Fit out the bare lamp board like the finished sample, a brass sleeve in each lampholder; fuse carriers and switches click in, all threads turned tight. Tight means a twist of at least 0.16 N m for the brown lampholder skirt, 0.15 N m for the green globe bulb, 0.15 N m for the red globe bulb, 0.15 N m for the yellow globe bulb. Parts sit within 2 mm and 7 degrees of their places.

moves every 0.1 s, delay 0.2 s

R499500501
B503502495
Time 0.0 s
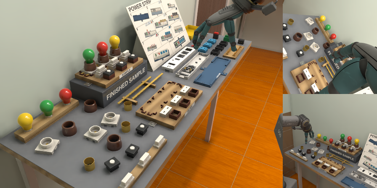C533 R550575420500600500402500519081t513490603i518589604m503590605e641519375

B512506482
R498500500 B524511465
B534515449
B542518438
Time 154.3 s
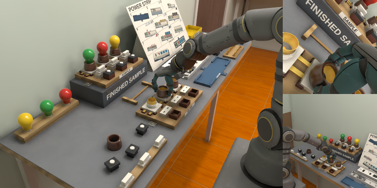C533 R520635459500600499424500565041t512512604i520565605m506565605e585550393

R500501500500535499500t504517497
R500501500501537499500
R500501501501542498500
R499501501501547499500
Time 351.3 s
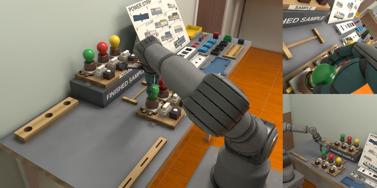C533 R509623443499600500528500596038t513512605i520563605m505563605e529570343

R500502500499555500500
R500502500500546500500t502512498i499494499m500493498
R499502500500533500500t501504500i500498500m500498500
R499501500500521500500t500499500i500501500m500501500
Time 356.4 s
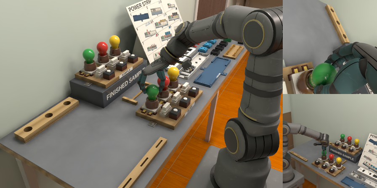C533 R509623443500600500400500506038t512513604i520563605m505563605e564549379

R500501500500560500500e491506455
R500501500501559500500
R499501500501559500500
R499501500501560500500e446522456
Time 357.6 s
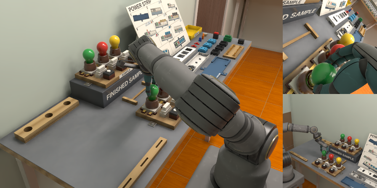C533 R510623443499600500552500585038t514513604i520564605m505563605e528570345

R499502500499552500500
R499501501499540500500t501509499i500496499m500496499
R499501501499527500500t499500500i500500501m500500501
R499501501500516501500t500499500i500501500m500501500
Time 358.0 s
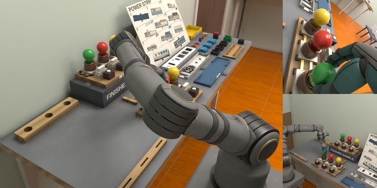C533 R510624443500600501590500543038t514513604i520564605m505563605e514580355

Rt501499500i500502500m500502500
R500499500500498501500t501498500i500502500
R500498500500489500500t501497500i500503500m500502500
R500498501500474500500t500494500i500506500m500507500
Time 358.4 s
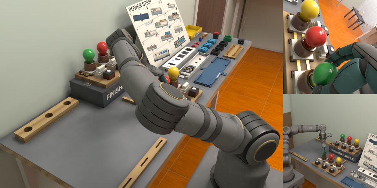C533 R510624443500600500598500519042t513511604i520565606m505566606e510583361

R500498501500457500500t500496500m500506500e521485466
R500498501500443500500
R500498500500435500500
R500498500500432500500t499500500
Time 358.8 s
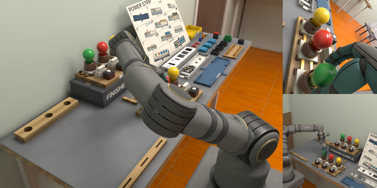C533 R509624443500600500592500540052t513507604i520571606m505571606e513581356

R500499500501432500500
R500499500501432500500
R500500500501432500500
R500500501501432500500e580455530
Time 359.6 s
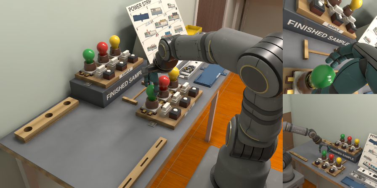C533 R509622442499600499459500591053t512506604i520572606m505572606e555554351

R500502502501432500500
R500500502501431501500
R499499502501431502500
R500499502500431502500
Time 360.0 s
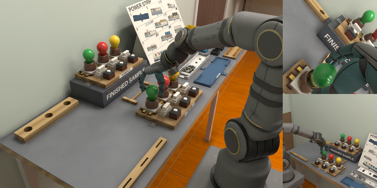C533 R509623442501600499408502539053t512506604i520572606m505572606e567549368

R500499501500431501500
R501500501500431501500
R501500500500431501500e483517553
R500500501499438500500t500505500i500496500m500495500
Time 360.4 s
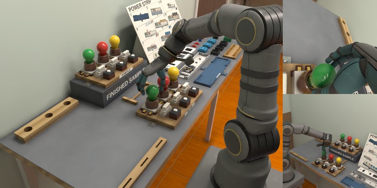C533 R509623442500600500406501465053t512506604i520572606m505572606e562550385

R500500501499449500500
R500500501499465500500t500505500i500496500m500495500
R500500500500480500500t500505500i500495500m500494500
Rt500504500i500495500m500494500
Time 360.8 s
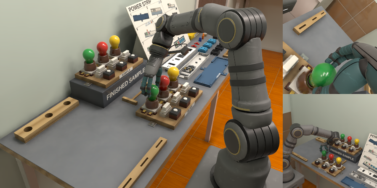C533 R509623442500600500448500415046t512510605i520569606m505568606e557555400

Rt500504500i500495500m500494500
Rt500501500i500499500m500499499
Rt500508499i499497499m500497498
Rt501514498i499494499m500494498
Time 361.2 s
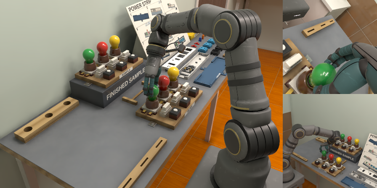C533 R509623442500600500459500409040t513512605i520564606m505564606e556557403

Rt501518497i499492499m500492498
Ri499492499m500492498
Rt501517497i499491499m500491498
R500500500500503500500t501519496i499490498m500490497
R500500500500517500500t501520496
R501501501500533500500
R501501501500546500500t502520496
R500501501500552500500
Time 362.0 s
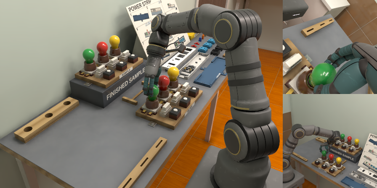C533 R509623442500600500455500411037t512513604i520563605m506563605e556556402

R500501501500554500500
R500501501500555500500
R500501501500555500500
R500501501500555501500
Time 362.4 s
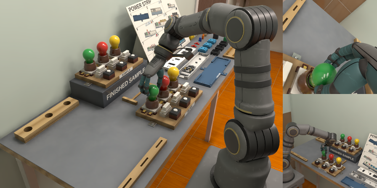C533 R509624442500600500416500446037t512513604i521563605m506563605e560552392

R500501501500554501500
R500501501500554501500
R500501501500554500500
R500501501500553500500
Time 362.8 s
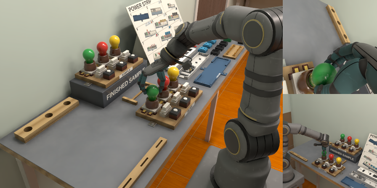C533 R509624443500600500400500503037t512513604i521563605m506563605e564549378

R500501501500552500500
R500501501500551500500t504520496m499490498e486505464
R500501500500551500500
R499501500500552500500
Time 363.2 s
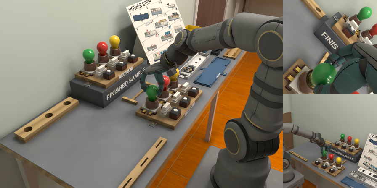C533 R509624443500600500419500559037t512514604i521563605m506564605e567549365

R499501500500552500500e451518463
R499501501500553500500
R500502501500554499500
R500502501500555499500
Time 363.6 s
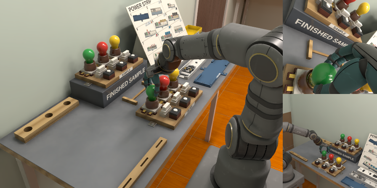C533 R509624443499600499463500593037t513513605i520563605m505563605e557552354

R500502501500555499500
R500502501500554499500
R500502501500548500500
R500502501500540500500t501520495
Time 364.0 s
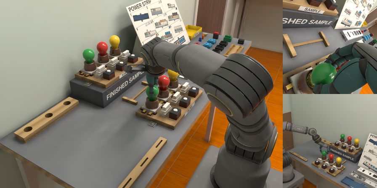C533 R510624443499600500522500598037t513513605i520563605m505563605e537562346

R500502501500526500500
hold
R500501500499505500500
Rt505520496
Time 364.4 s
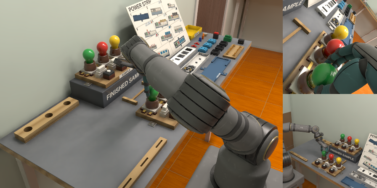C533 R510624443500600501564500577037t511513604i520563605m505563605e524571348

hold
hold
R500501500500514500500
R499501500500527500500t506520496
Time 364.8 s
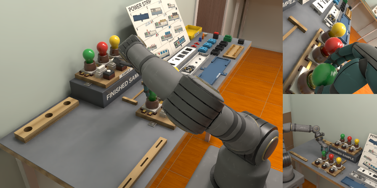C533 R510624443500600500567500574037t510513604i521563605m505563605e523572349

R499501500499536500500
R499501500499537501500
R500501499499532501500
R500501499500526501500t508520496
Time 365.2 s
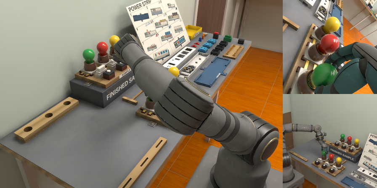C533 R510624443500600501581499558037t510513604i521563605m505564605e518575352

R500501499500517500500
Rt511520496i497491498
R499500501
Rt513520496i497490498
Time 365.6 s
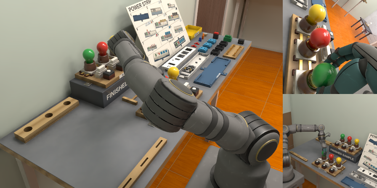C533 R510624443500600501595500531037t508514604i522563605m505563605e513579358

R499500501499501501500
hold
Rt514521496
Rt508510499i499495499m500495499
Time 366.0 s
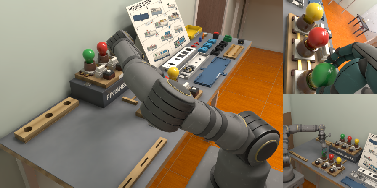C533 R510624442501600500596499528037t508514604i521563605m505563605e513580359

Rt499500500i500499500m500499500
Rt500499500i500501500m500501500
Rt501499500i500502500m500502500
Rt501498500i500502500m500502500
Rt501497500i500503500m500503500
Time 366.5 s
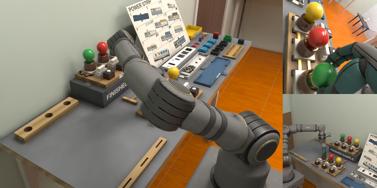C533 R510624443500600500596500527040t506512604i521564605m505564606e513580360

Rt503493500i499507500m500507499
Rt504495500i499506500
Rt504497501m500504500
Rt503500501m500501500
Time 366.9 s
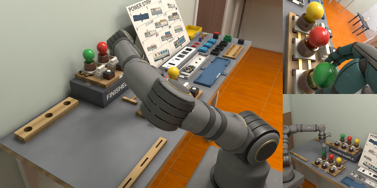C533 R510624443500600500596500527050t509507604i521570605m505570605e513580360

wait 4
R500496500
R501491500500499500500
R504483499500494500500t500498500i500501500m500501500
R508474496500487500500
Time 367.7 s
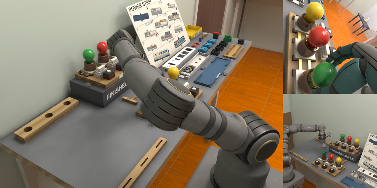C533 R509624443500600500596500527053t512507605i520572605m505572605e513579360

R513468493500478500500
R518466489500469500500m500501500e532478466
R521469488500463500500
R522473487500461500500
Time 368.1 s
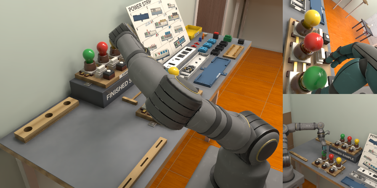C533 R511617441500600500592500538055t512505605i520573605m505573605e517576356

R521478488500463499500
R519483490500468499500
R515488492500475499500
R510492495500482500500
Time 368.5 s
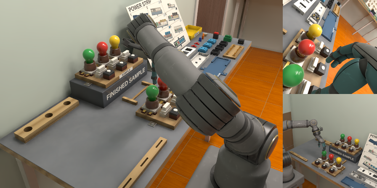C533 R517609438499600500573501568056t512505605i520573605m505574605e530569344

R506496497500489500500
hold
hold
hold
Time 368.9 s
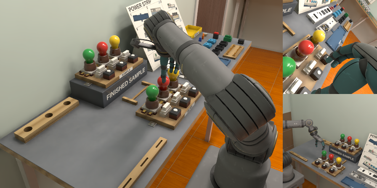C533 R522605435499600500550500586056t512505605i520573605m505574605e540566338

hold
hold
hold
hold
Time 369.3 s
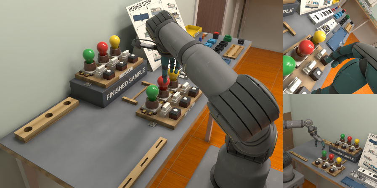C533 R522604435500600500549500587056t512505605i520573605m505574605e540566338

hold
hold
hold
hold
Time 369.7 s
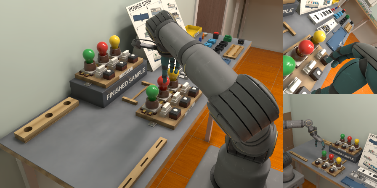C533 R522604435500600500549500587056t512505605i520573605m505574605e540566338

done
